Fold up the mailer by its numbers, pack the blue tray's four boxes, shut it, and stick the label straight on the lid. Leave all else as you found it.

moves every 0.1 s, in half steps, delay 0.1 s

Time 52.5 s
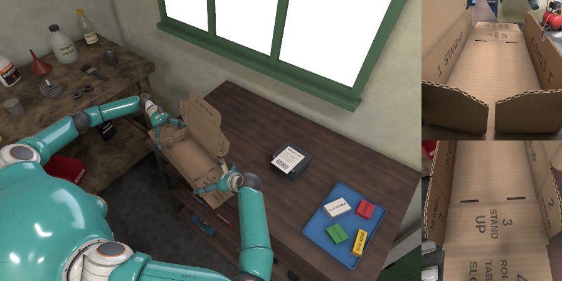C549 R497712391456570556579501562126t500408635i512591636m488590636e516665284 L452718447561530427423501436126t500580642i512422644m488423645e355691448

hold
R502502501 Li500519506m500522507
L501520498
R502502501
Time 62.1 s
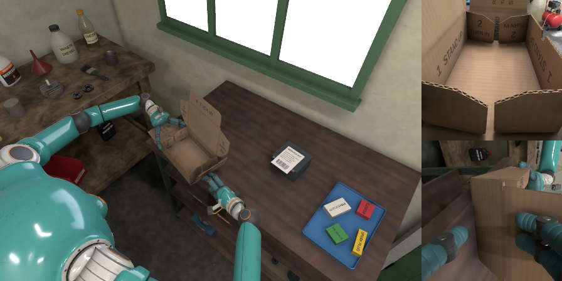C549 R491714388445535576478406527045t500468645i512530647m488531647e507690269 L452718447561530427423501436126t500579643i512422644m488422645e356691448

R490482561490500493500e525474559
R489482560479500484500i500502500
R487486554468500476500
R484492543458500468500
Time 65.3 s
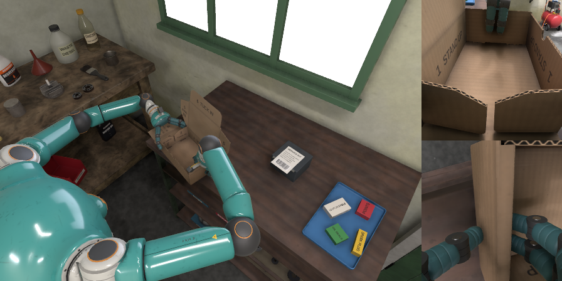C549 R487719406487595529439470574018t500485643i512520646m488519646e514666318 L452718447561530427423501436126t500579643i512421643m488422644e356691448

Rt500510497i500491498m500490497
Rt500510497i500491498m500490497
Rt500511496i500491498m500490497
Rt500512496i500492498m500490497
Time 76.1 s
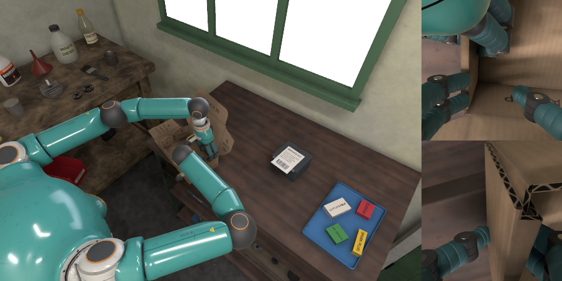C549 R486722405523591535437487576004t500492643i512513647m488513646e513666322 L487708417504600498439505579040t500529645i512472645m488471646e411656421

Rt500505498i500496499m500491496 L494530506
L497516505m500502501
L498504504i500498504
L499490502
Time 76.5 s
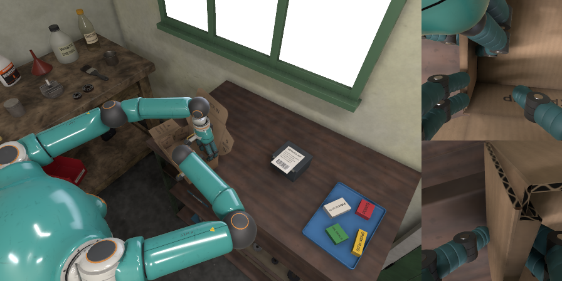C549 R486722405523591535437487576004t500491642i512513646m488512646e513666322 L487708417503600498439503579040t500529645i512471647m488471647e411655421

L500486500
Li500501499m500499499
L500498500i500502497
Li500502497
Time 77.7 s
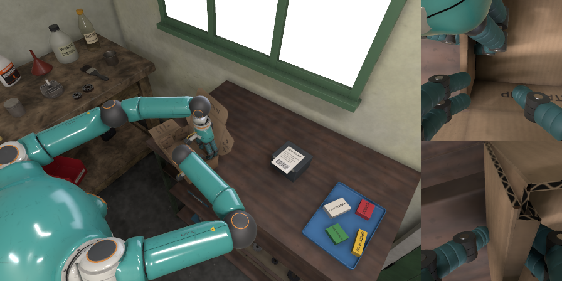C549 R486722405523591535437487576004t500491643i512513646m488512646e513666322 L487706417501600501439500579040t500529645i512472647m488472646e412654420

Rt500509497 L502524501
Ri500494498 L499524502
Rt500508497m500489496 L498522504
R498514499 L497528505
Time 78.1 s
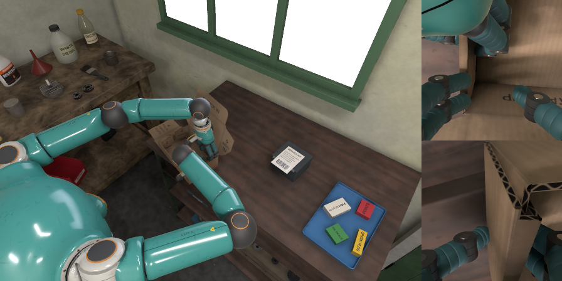C549 R486722405523591535437487576004t500491643i512513646m488512646e513666322 L487708417502600500439501579039t500529645i512473645m488472646e412655420

L496532507
L496532507i500498502
Li500498503
Lm500500502
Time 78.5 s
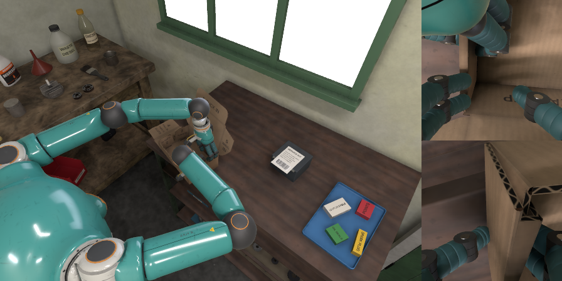C549 R486722405523591535437486576004t500491642i512513647m488512646e513666322 L487708417504600499439503579039t500529645i512473644m488472645e411656421

Li500497504
Lm500499502
Li500497504m500499502
L497530505506500506500m500499502
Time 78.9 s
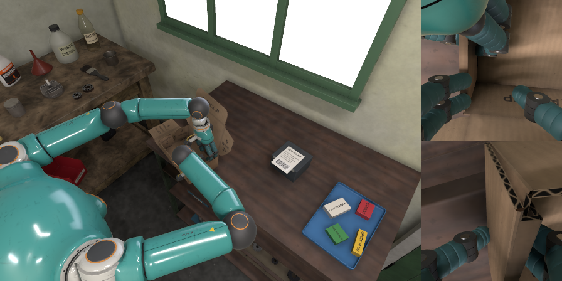C549 R486722405523591535437487576004t500492642i512513647m488513646e513666322 L487708417504600498439504579039t500529645i512473645m488472646e411656421

Li500496504
hold
hold
hold
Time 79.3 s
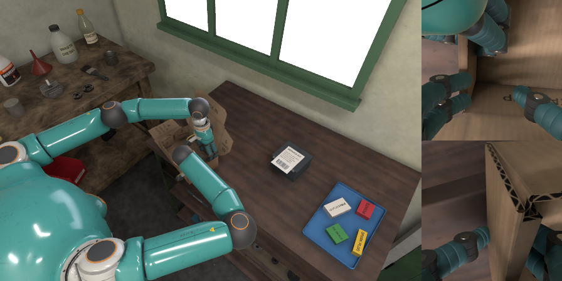C549 R486723405523591535437487576004t500492642i512513647m488513646e513666322 L487708417503600499439503579039t500529645i512473646m488472647e411656421

R498504499t500509496i500491496m500486494 L493500512i500495503e499488502
R498500499t500514494i500487494m500483492 L486468522
Ri500486494m500482492 L471438541m500500499
R499500502 L453424554501500498500t500501500i500502498
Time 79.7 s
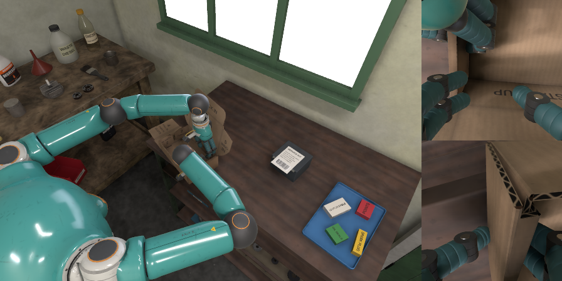C549 R486722405522591534437487576003t500492642i512513647m488513646e513666322 L485704421501600500439501579042t500529645i512468649m488471648e410653422

R503500511500490500500 L432452547495498493500i500503498
R508500520500480500500 L419482534490494488500
R511502526500474500500 L406494527486490484500t500501500i500500499m500499500e386514591
R512500529502470501500e501492498 L397494527483490482500e368516581
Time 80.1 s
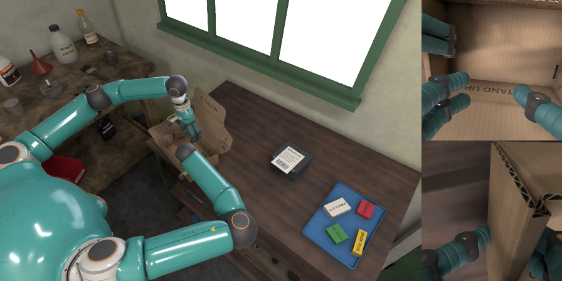C549 R487722408519591536429487570003t500492642i512513647m488512646e513666322 L469694430509600496437509577041t500530645i512471647m488472647e394650438

R512500529502468501500 L390492527483490482500t500501500m500499500
R512500529500466500500 L387492528484490480500m500499500
R512504529500466500500 L389496529482490479500t500501500i500499500m500498500
R514500530500468500500 L391492530482490479500m500499500
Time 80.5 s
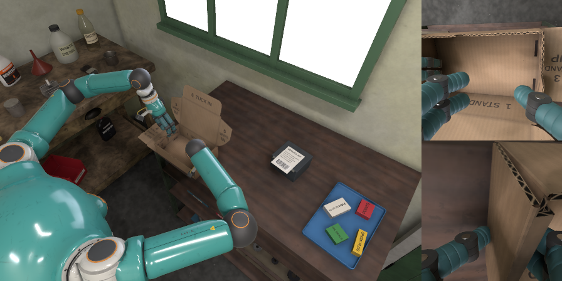C549 R489722415509591540414487550003t500492643i512513647m488512646e513665323 L445692436525596486434528570043t500531645i512471647m488471647e363654452

R509500521500476500500 L416494521487494486500
R504500509 L461498509494498494500
hold
Ri500485493
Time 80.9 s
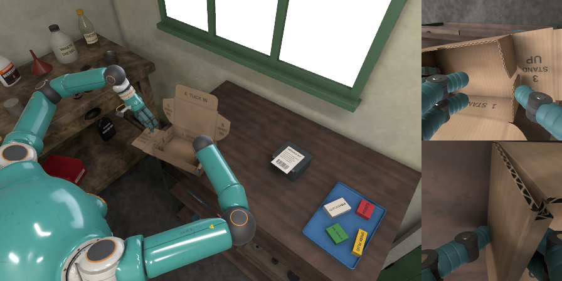C549 R491722419503591541408487537003t500492643i512513647m488512646e512665324 L431691439535592481434539564044t500531645i512470647m488470647e339656454

hold
B500498500
B500492500
B499485500
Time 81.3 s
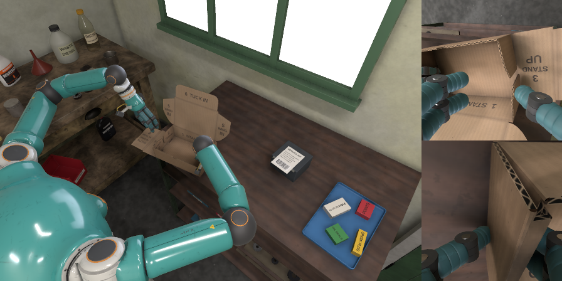C549 R491722418504591541408487538003t500492643i512513647m488512646e513666324 L432691439535592480434539564044t500531645i512470647m488470647e339657454

R504502497502498501500 B499478500
B499472499
B499469499
B499470500
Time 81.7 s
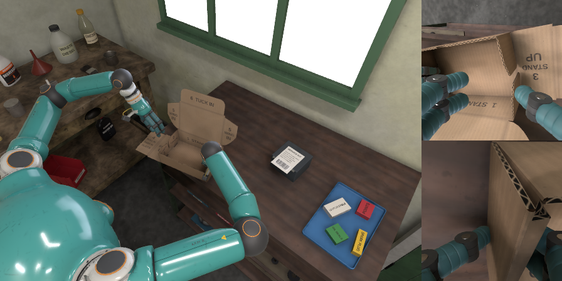C549 R499722411503591542408486537003t500492643i512513647m488512646e520666317 L440691432535592480434539564044t500531645i512470647m488470647e346657448

B499472500
B499477500
B499483500
B499490500
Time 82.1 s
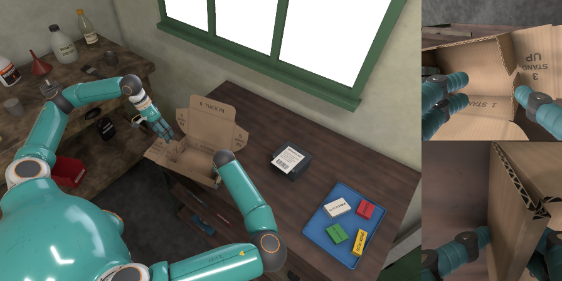C549 R508722403503591542408486537003t500492643i512513647m488512646e529666309 L449691424534592481434538565044t500531645i512470647m488470647e356657440

hold
hold
hold
hold
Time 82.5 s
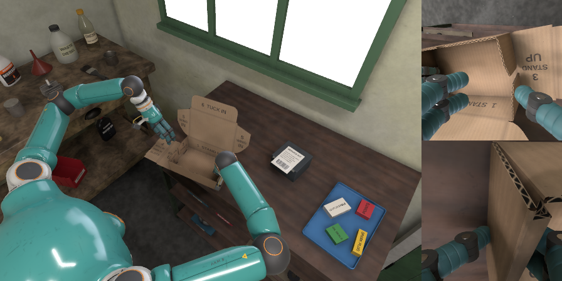C549 R509722402503591542408486537003t500492643i512513647m488512646e531666307 L449691423535592480434539564044t500531645i512470647m488470647e358657438

hold
hold
hold
Rt500510496i500487495m500485494
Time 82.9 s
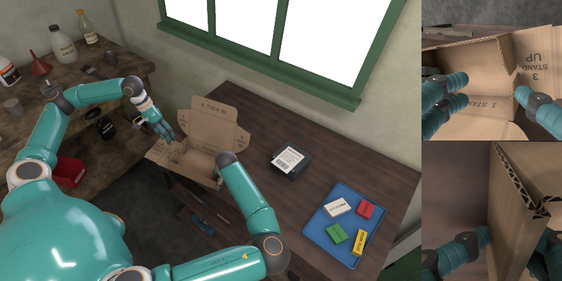C549 R509722402503591542408486537003t500492643i512513647m488512646e531666307 L450691423535592480434539564044t500531645i512470647m488470647e357657438

Rt500504499i500495498m500494498
Rt500499500i500501500m500501500
Rt500498500i500502500m500502500
Rt500497500i500503500m500503500
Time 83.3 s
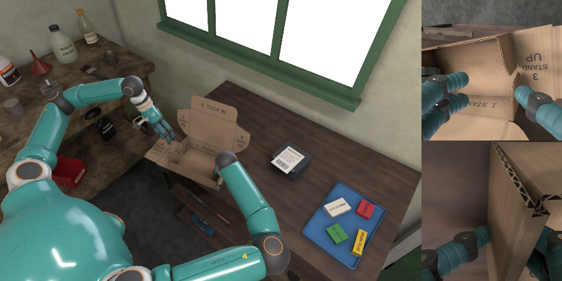C549 R509722402503591542408486537006t500491643i512515647m488514647e531666307 L450691423534592480434539564044t500531645i512470647m488470647e357657438

Rt500496500i500504500m500504500
Rt500492501i500505499m500505499
Rt500492502
Rt500494502i500502500
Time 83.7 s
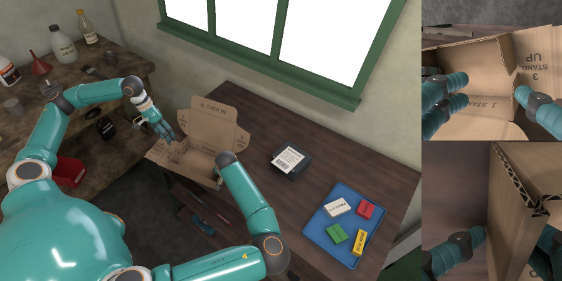C549 R509722402503591542408486537017t500485644i512519647m488518646e531666307 L450691423534592480434539564044t500531645i512470647m488470647e357657438

Rt500496501m500501500
R500496500 L498502499
R501472503490502502500 L482514500493496492500
R502440505478504502500 L462528500485492481500
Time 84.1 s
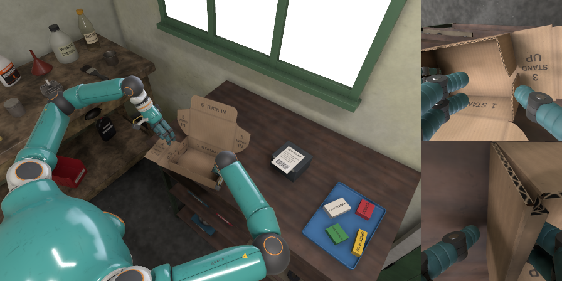C549 R509722402503591540408486537023t500479645i512520647m488520646e531666307 L449691422535591480434540564044t500531645i512470647m488470647e357657438

R497426510473504504500 L450534500481490476500
R492428511472504506500t500501501i500498500m500499501 L450536500481490476500
R474446518473502508500t500502500i500497499m500498500 L453536500483490477500
R455464528475500509500m500498500 L454536501483490477500
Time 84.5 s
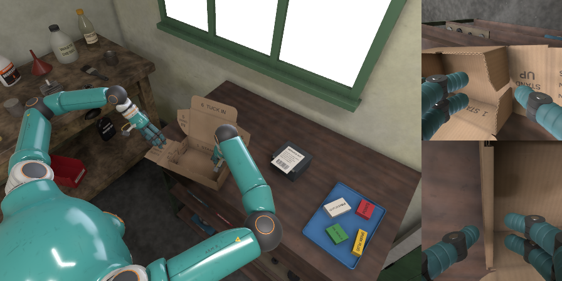C549 R508706404501598522410491542023t500480645i512520647m488519647e527657317 L439699422552580472438559552044t500531645i512470647m488470647e337660434

R444496533479500509500t500501500i500499500 L453536500481490476500
R442528532484500509500 L453538500481490476500
R455552526488500505500 L456540497482492479500
R466562521494500503500e474524532 L459542496484492480500
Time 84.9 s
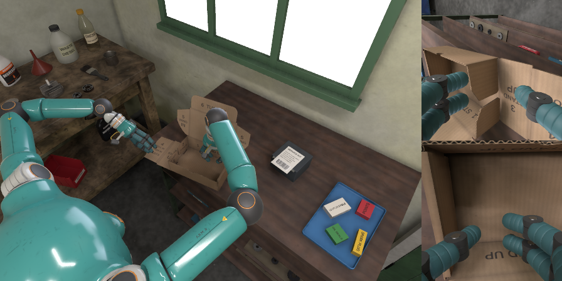C549 R495708410493600507410491543020t500481645i512518647m488518646e517656333 L429707421568565466447575538044t500531645i512470647m488470647e319657425

R475558514496500503500 L463548496486492484500
R483548507 L467552494489492487500
R494538503 L471554491489494487500e473542483
R499528502500500500500 L473552490490494485500e469570477
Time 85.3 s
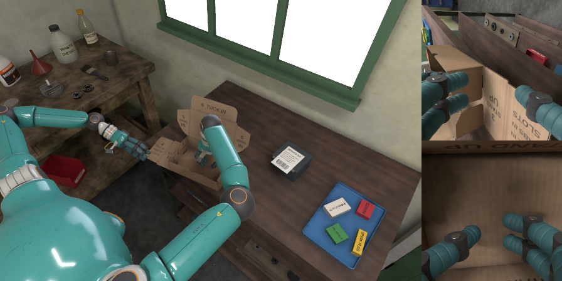C549 R490720412492600504410491544020t500481645i512518647m488518646e513661338 L422716420578552465455585527044t500531645i512470647m488470647e311656420

R500524500 L473552490490494485500e463586467
R500522500 L472550489489496487500e464590461
R500516500 L480534494493496492500e479562471
hold
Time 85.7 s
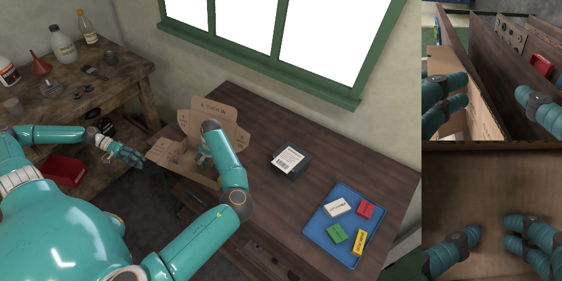C549 R491724413493600504411492544019t500482645i512518647m488518646e512664338 L416727418584541465463591518044t500531645i512470647m488470647e304674413

hold
hold
R497512501t500498502
hold
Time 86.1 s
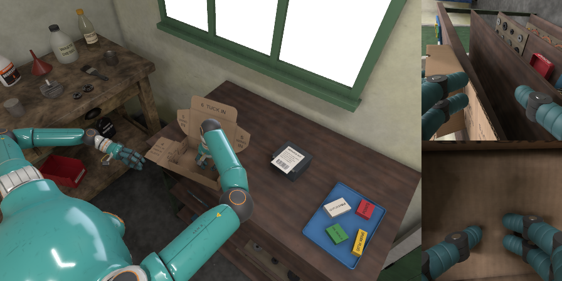C549 R491724413493600504411492544019t500482644i512518647m488518646e512664338 L416727418584541465463591518044t500531645i512470647m488470647e302676411

hold
Rt500497502
hold
hold
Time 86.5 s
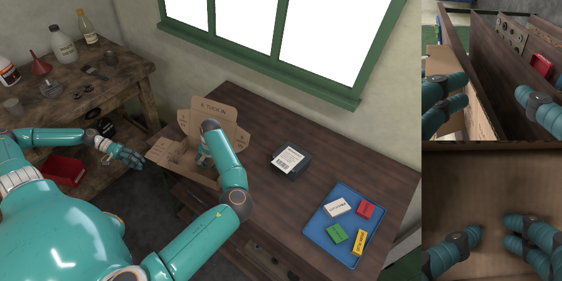C549 R491723413493600504410492544019t500482645i512518647m488518646e512664338 L416727418584541465463591518044t500531645i512470647m488470647e302676411

L496520503499502497500e498532490
Rt500497502 L495544502496502495500e499562481
L497562501496502495500e503576477
Rt500496502 L503566504498500495500e512568482
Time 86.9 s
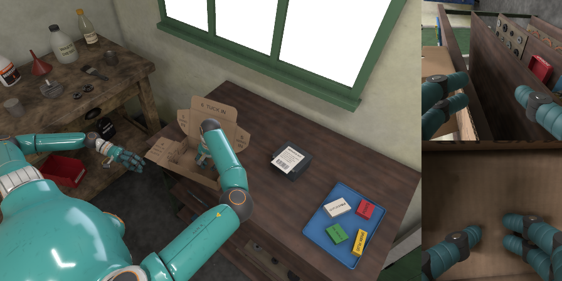C549 R491723413493600504410492544019t500482645i512518647m488518646e512664338 L415733418585538464466592517044t500531645i512470647m488470647e302683409

L508558511498500495500e519556490
L512544520497500496500e523544499
L517526532e527530510
L523508542500500500500e531516519
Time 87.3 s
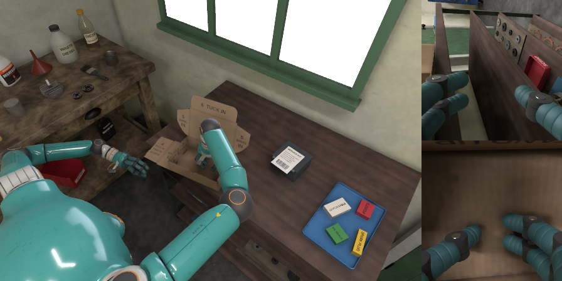C549 R491723413493600504410492544019t500481646i512518647m488518646e512664338 L416745421586534463469594515044t500531645i512470647m488470647e306696407

Rt500496501 L524496544e531506523
L521488541
L515470526
R500514500 L511450513
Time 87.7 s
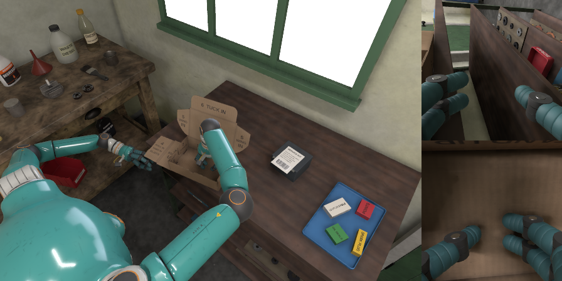C549 R490723413493600504410492544020t500481645i512518647m488518646e512664338 L421743429586534463469594515044t500531645i512470647m488470647e313699411

L506438506
L508432502e491458513
L516436495m500499500e496458516
L527438492e502464517
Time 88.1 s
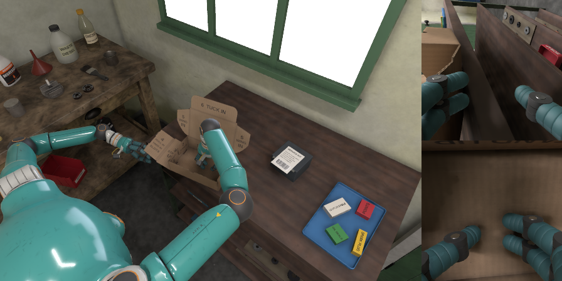C549 R490723413493600504410492544020t500481645i512518647m488518646e512664338 L423729430586535463469594516044t500531645i512470647m488470647e311692414

L537446490i500499500e512474520
Rt500496502 L546450490e522480523
L553458494i500498500e530488525
L560464498e540494528
